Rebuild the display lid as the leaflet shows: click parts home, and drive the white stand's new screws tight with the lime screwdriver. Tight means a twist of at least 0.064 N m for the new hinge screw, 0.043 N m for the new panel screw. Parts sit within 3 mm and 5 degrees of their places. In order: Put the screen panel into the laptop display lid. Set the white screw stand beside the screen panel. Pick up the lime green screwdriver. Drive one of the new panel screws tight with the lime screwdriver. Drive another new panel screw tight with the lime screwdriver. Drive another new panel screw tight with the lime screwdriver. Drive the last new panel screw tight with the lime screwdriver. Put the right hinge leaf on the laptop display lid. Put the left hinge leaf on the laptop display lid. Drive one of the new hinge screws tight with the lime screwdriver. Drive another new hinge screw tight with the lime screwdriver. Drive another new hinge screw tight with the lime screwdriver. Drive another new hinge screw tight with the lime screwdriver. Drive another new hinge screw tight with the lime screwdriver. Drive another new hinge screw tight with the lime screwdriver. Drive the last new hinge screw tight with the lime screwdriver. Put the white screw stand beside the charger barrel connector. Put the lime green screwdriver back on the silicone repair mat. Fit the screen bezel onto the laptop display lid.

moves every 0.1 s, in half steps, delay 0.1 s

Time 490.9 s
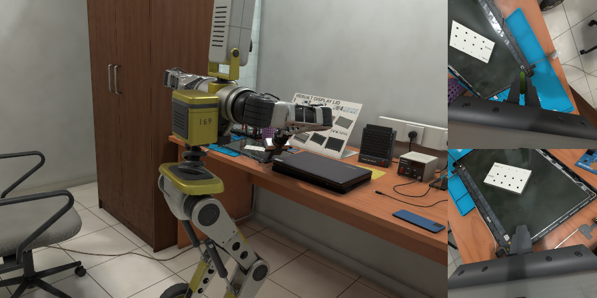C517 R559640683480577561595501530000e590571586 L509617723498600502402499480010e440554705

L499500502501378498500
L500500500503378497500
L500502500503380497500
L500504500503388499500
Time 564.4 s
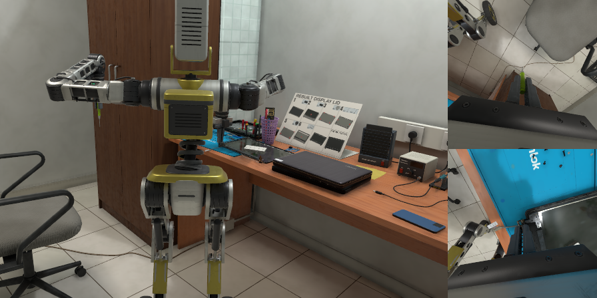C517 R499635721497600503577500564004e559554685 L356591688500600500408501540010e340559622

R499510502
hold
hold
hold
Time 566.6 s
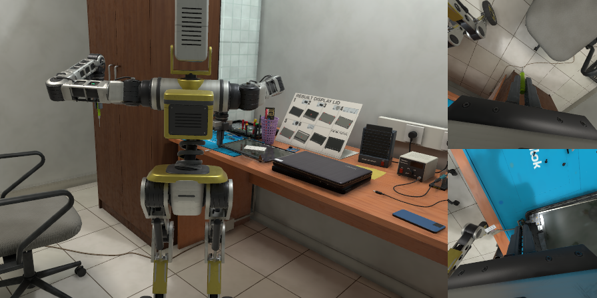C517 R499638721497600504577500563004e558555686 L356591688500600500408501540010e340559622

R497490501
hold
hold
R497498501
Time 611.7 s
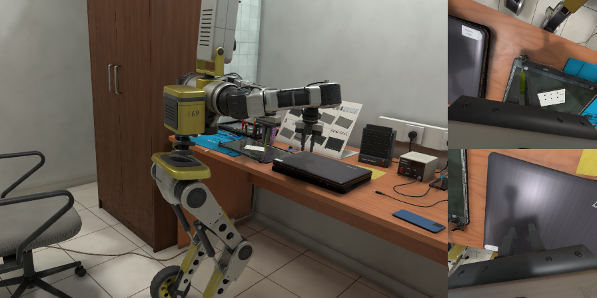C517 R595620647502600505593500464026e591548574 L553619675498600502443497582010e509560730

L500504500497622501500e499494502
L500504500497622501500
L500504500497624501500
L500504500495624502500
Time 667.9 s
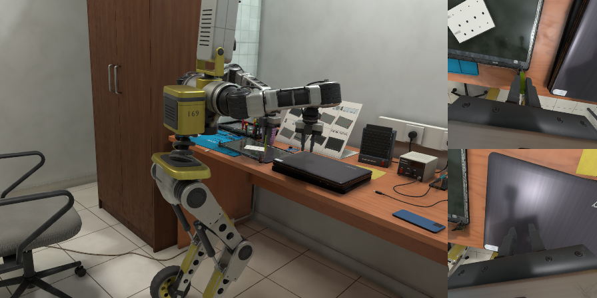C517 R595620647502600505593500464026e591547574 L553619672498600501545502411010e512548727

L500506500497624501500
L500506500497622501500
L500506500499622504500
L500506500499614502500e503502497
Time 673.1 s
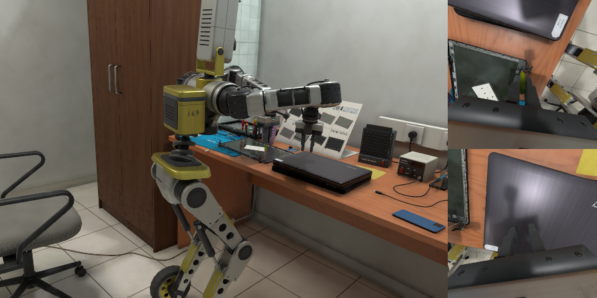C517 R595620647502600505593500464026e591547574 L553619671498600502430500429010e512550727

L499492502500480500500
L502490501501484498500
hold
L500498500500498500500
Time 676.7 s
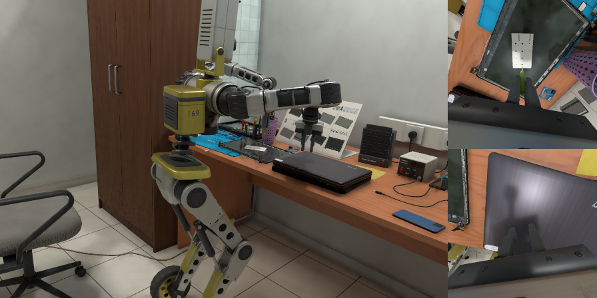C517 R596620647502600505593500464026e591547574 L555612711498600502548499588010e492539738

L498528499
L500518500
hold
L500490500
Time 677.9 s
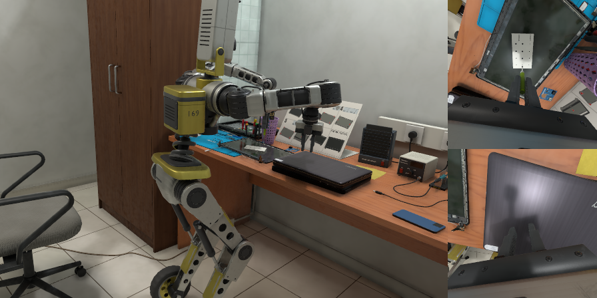C517 R596620647502600505593500464026e591547574 L555611711498600502548499588010e492539738

hold
L501500492500484500500
L501500481500466500500
L502500465500438500500
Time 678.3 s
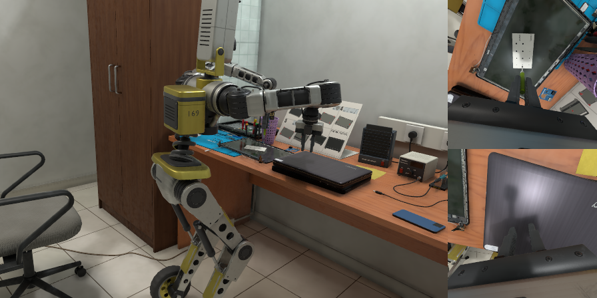C517 R596620647502600505593500464026e591547574 L555611710498600502541499591010e493538738

L501502451503412499500
L502502443503396499500e528476476
L502500441503390499500
L500500441503388499500
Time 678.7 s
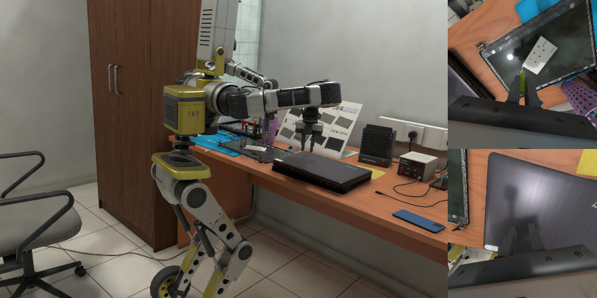C517 R596620647502600505593500464026e591547574 L555612699498600502476498597010e499534733

L501502439501388496500
L503502439501388496500
L503500439503388499500e532470458
L502500441503386499500e532468454
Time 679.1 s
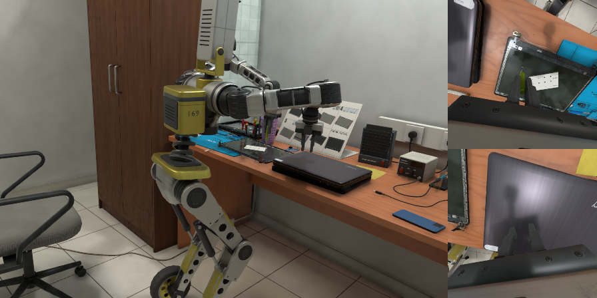C517 R596620647502600505593500464026e591547574 L556612686498600502412498548010e505529726

L500502441501388498500e530470453
L499506449501404498500e526478458
L502510460501424498500
L501512475500452500500
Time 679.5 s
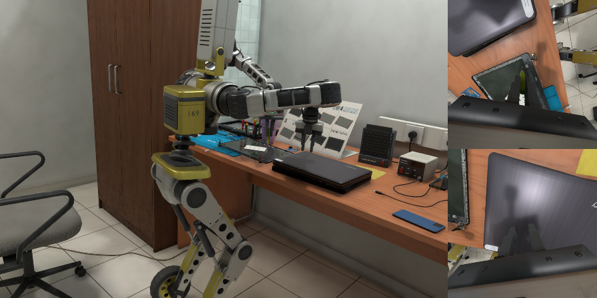C517 R596620647502600505593500464026e591547574 L556613674498600502403499474010e511524717

L500510489500478500500
L501506498500492500500
hold
hold
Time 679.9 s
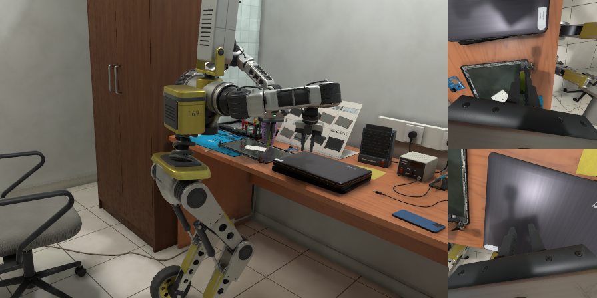C517 R596620647502600505593500464026e591547574 L556615672498600502409499459010e512524715

hold
hold
L500506500500490500500
L500512500500482500500
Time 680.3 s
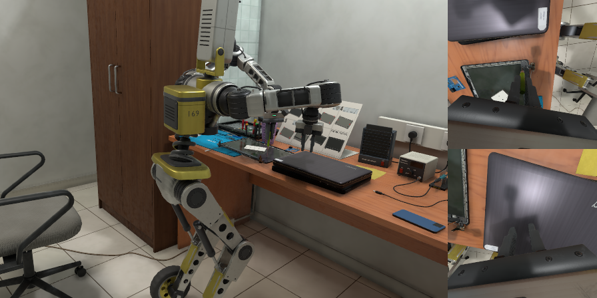C517 R596620647502600505593500464026e591547574 L556615672498600502409499458010e512524715

L501514498500486500500
L501512498
L500506500
L499502502
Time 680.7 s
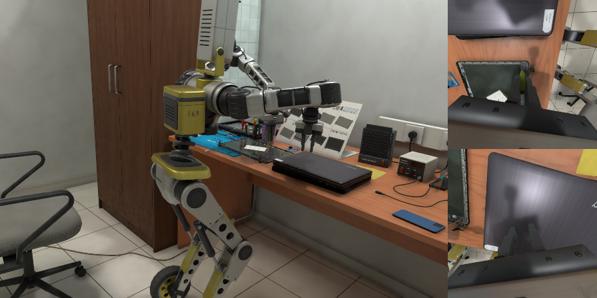C517 R596620647502600505593500464026e591547574 L556618672498600501413499451010e513525714

hold
L498500499
hold
L500500500
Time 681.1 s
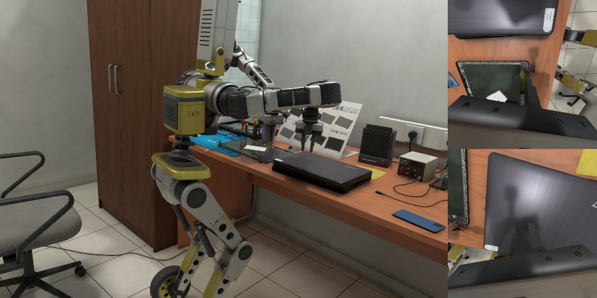C517 R596620647502600505593500464026e591547574 L556618672498600501413499451010e513525714

hold
L500502500
hold
hold
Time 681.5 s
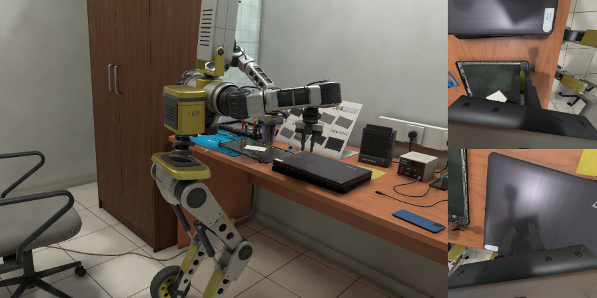C517 R596620647502600505593500464026e591547574 L556618672498600501413499451010e513525714

hold
L502498501
hold
L502498501
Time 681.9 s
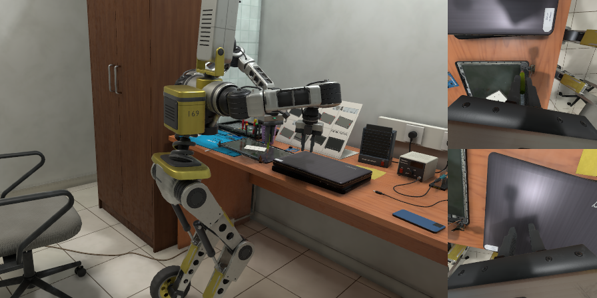C517 R596620647502600505593500464026e591547574 L556618672498600501413499451010e513525714

L499498502
hold
L499500497
L501502498
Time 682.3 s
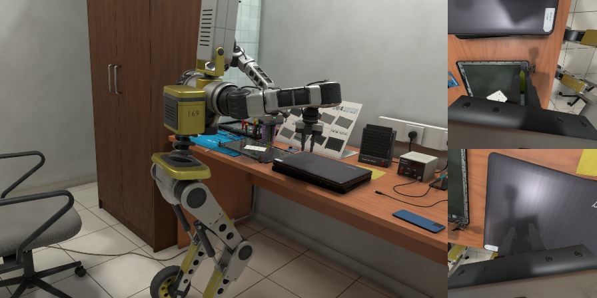C517 R596620647502600505593500464026e591547574 L556618672498600501413499451010e513525715

hold
hold
hold
hold
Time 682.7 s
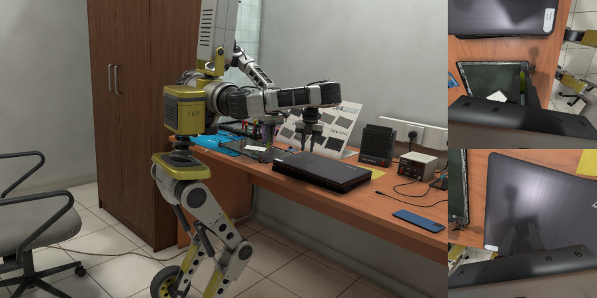C517 R596620647502600505593500464026e591547574 L556618672498600501413499451010e513525714

L500502500
L500504500
L500504500
hold
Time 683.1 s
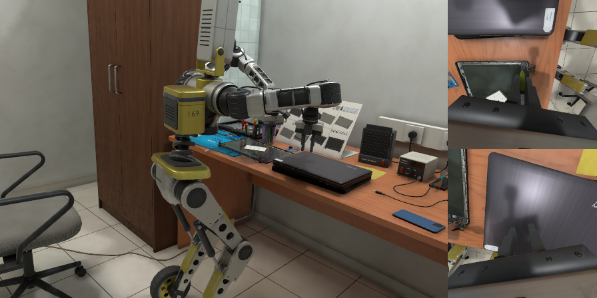C517 R596620647502600505593500464026e591547574 L556618672498600501413499451010e514525714

L500502500
hold
hold
L499502502500546500500
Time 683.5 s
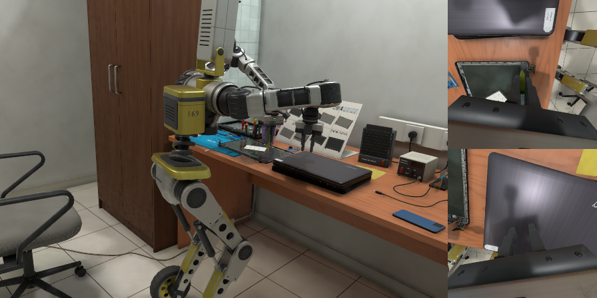C517 R596620647502600505593500464026e591547574 L556618672498600501413499451010e514526714

L497504501497592501500
L497504501497610501500
L498504499497612501500
L500504500497614501500
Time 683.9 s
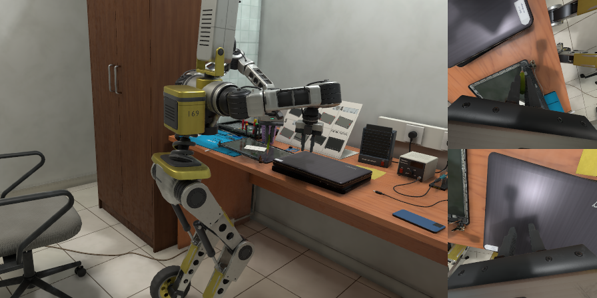C517 R595620647502600505593500464026e591547574 L556619672498600502401498513010e513530718

L500504500497614503500
L499502502497612501500e501516509
L499502502497612501500
L499502502497612501500
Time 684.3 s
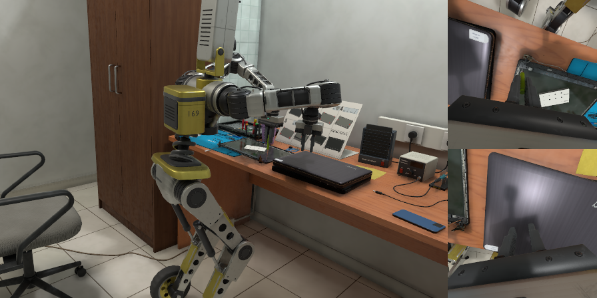C517 R596620647502600505593500464026e591547574 L556619672498600501444498582010e513534721

L500502500497612501500
L500502500497612501500
L499502502497612501500
L499502502497612501500
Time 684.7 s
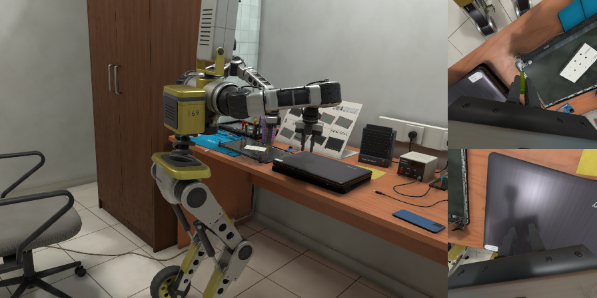C517 R596620647502600505593500464026e591547574 L556619672498600502523499597010e513539723

L499502502497612501500e499510504
L500502500499612504500
L500502500499612504500
L499502502497612501500
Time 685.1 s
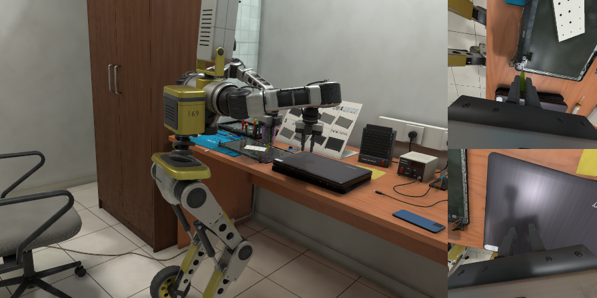C517 R596620647502600505593500464026e591547574 L556619672498600502588501548010e513541724

L499502502497612503500
L500502500497612503500e502508501
L500502500499610502500
L500502500497612501500
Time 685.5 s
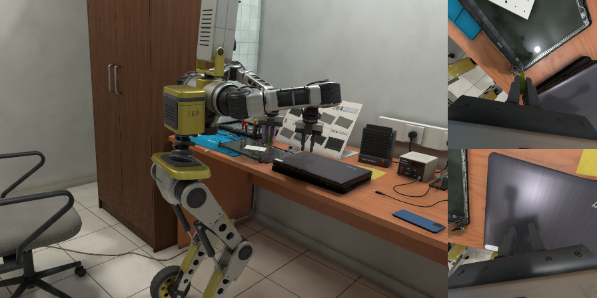C517 R596620647502600505593500464026e591547574 L556619673498600502594502467010e513544725

L500502500497612503500
L500502500499612504500
L500502500499612502500
L500502500497612503500e499504502
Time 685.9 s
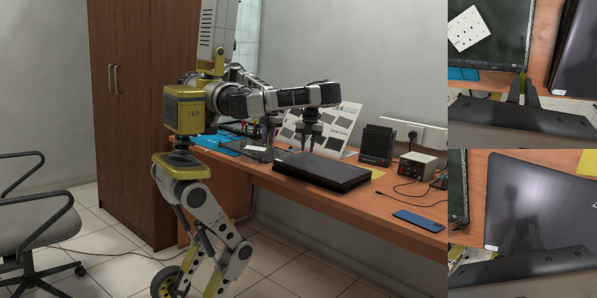C517 R596620647502600505593500464026e591547574 L556619672498600502539502408010e513547726

L500502500497612503500
L500502500499612502500
L500502500499604502500
L500502500499566502500
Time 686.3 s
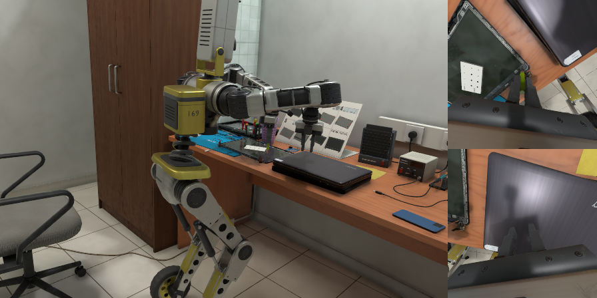C517 R596620647502600505593500464026e591547574 L556619672498600502458501409010e513548726

hold
hold
L500502500500500500500
hold
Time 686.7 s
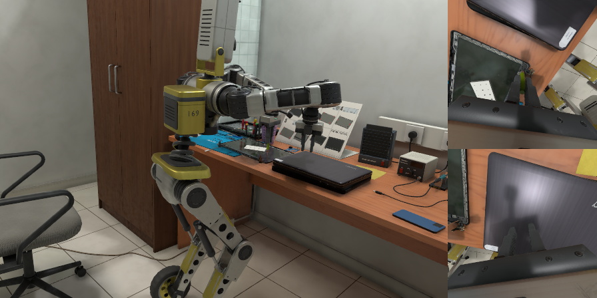C517 R596620647502600505593500464026e591547574 L556619672498600502441500419010e513549726

hold
L500498500
L500494500
L500490500
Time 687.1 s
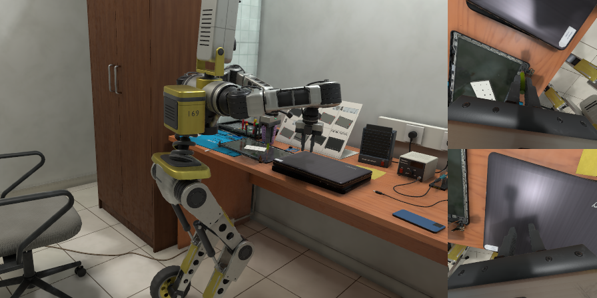C517 R596620647502600505593500464026e591547574 L556618672498600502441500419010e513548726

L500490500500490500500
L502492501501450498500
L502494501503406499500e499482497
L499494502503384499500
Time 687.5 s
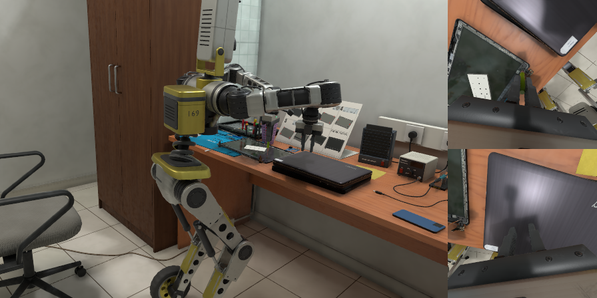C517 R596620647502600505593500464026e591547574 L556617672498600502474501404010e512546726

L500492500503380499500
L500494500503380499500
L500494500503380497500
L500496500503380497500e496480499
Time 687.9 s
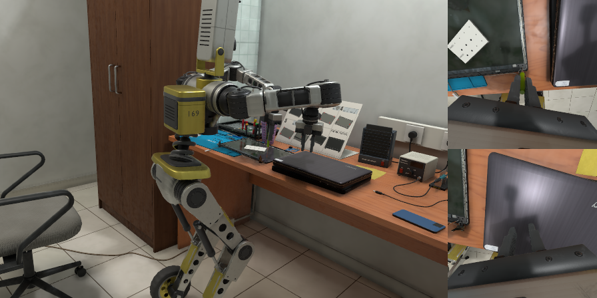C517 R596620647502600505593500464026e591547574 L556615673498600502559503419010e512544725

L498498499501380496500
L500500500503378499500
L498500499503378499500
L498500499503380497500e501482492
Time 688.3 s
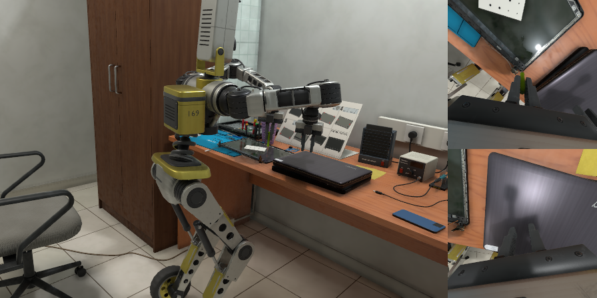C517 R596620647502600505593500464026e591547574 L556615672497600502600503496010e512540725

L500500500503380497500
L500500500503380499500
L500500500503380499500e499478491
L500500500503380497500
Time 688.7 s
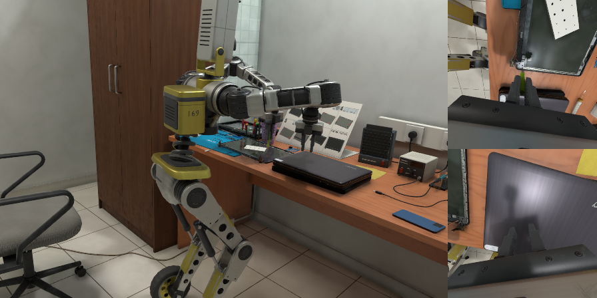C517 R596620647502600505593500464026e591547574 L556615672497600502565500576010e512536723

L498500499503380497500
L498500499503380497500
L501500498503378497500e501474485
L501500498503378499500
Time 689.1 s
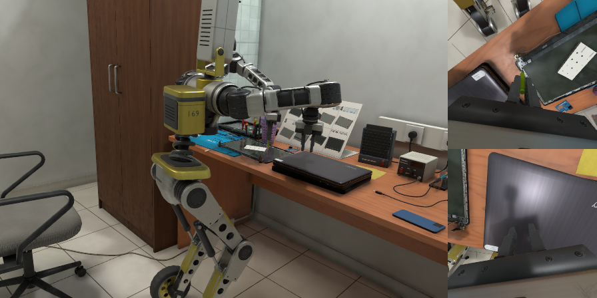C517 R596620647502600505593500464026e591547574 L556615672498600502481498598010e512532720

L503498499501380498500
L502500501503380497500
L500500500503380499500e501470479
L501500498503380499500
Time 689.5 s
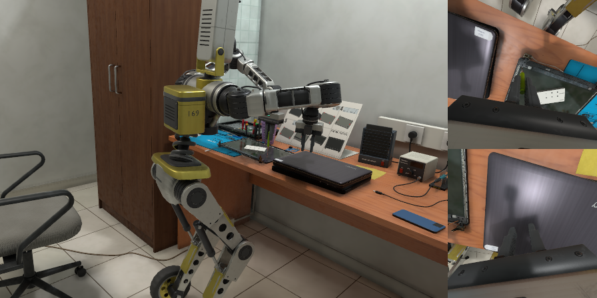C517 R596620647502600505593500464026e591547574 L556615672498600502411497546010e512526717

L502500501503380497500
L502500501503380497500
L500498500503388499500
L500498500500428500500
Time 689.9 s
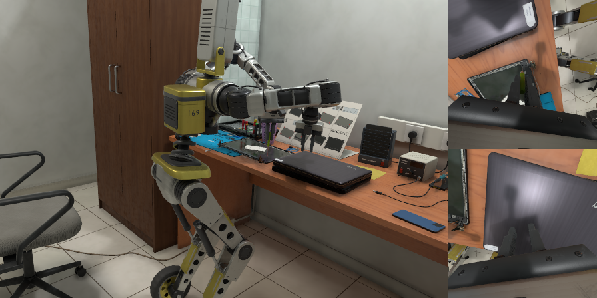C517 R596620647502600505593500464026e591547574 L556615672498600502408499462010e513520711

L500500500500474500500
L499500502500496500500
L500500500
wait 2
L500508500500494500500
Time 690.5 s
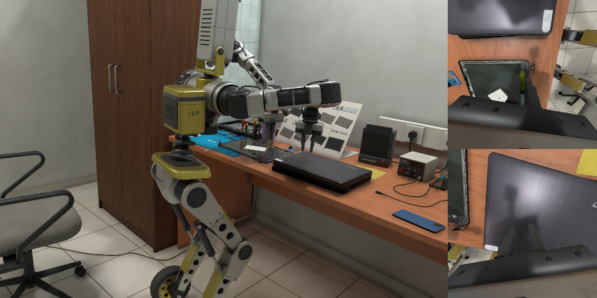C517 R596620647502600505593500464026e591547574 L556615672498600502413499451010e513520711

L500516500500490500500
L500518500500492500500
L499514502
L499510502
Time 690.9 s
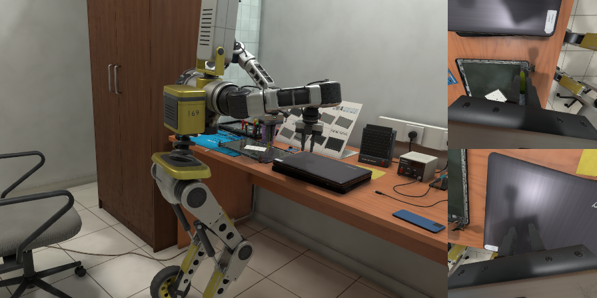C517 R596620647502600505593500464026e591547574 L556618672498600501416499447010e514521710

L500506500
L500504500
L500504500500508500500
L500504500500550500500
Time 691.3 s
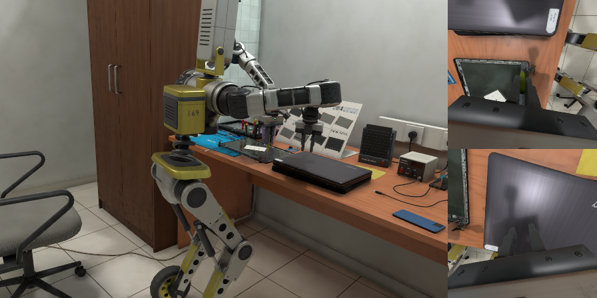C517 R595620647502600505593500464026e591547574 L556619672497600502415499447010e514521710

L498504499497594501500
L498504499497616501500
L498504499497622503500
L500504500497622503500
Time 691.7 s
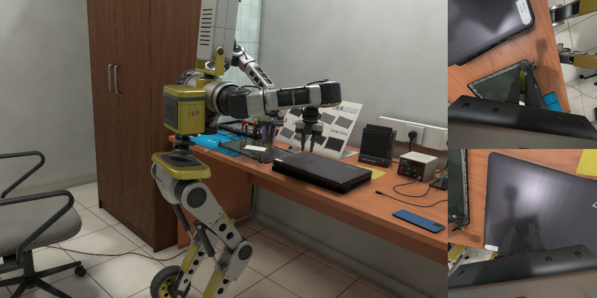C517 R595620647502600505593500464026e591547574 L556619672498600502401498512010e514526715

L497504501495622502500
L497504501495622502500e498524518
L497504501497622503500
L498504499497622503500
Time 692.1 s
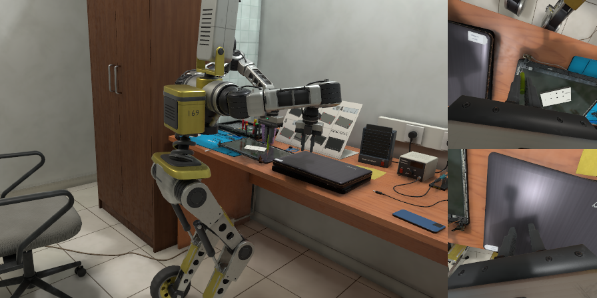C517 R595620647502600505593500464026e591547574 L556619672498600502448498585010e513531719

L497504501497622503500
L499504502497622503500
L499504502497622503500e498520510
L499504502497622503500
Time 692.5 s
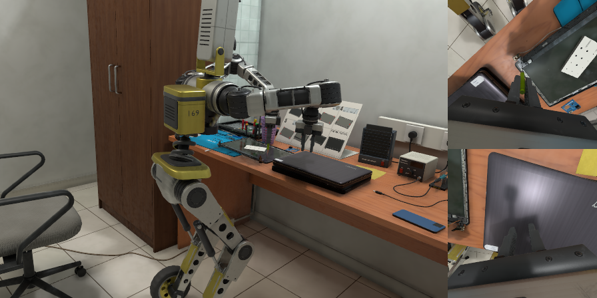C517 R596620647502600505593500464026e591547574 L556619672498600502535499594010e513536722

L499504502497622501500
L499504502497622501500
L499506502497622503500e500514506
L499506502499622504500
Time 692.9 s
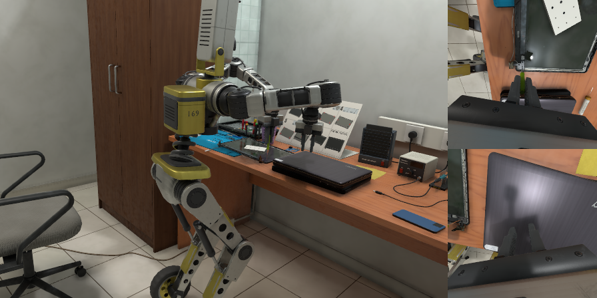C517 R595620647502600505593500464026e591547574 L556619672498600501595501531010e513540724

L499504502499622502500
L499504502497622501500
L501504503497622503500
L502506501499622504500e501510503
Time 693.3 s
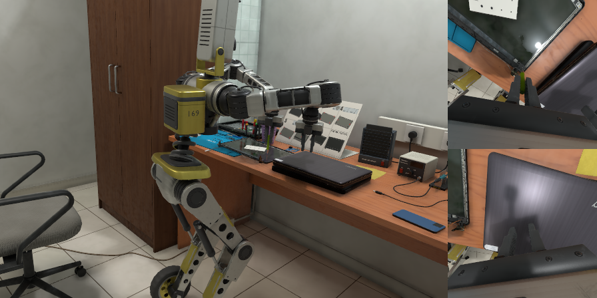C517 R595620647502600505593500464026e591547574 L556619673498600501584502445010e513543725

L500506500499622502500
L500506500497622501500
L499506502497622501500
L500504500497622503500
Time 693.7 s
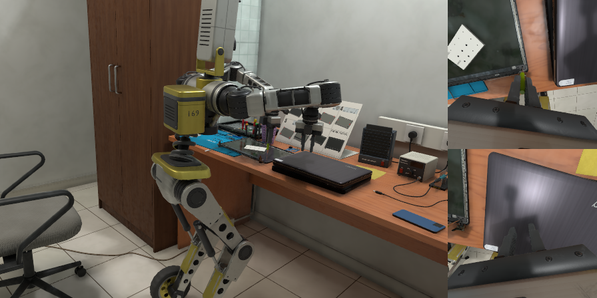C517 R595620647502600505593500464026e591547574 L556619672498600502509502400010e513546726

L500504500497614501500e503510499
L500504500499572502500
L500504500500528500500
hold
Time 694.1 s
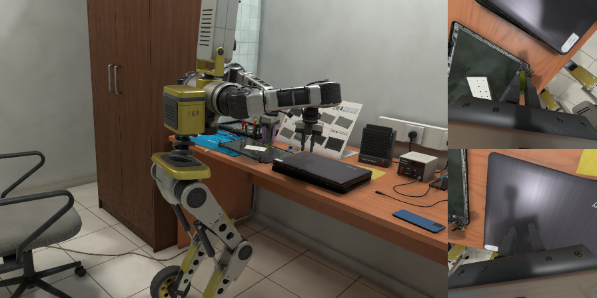C517 R595620647502600505593500464026e591547574 L556619672498600502447500415010e513547726

hold
L500500500
L500496500500492500500
L499494502501450498500
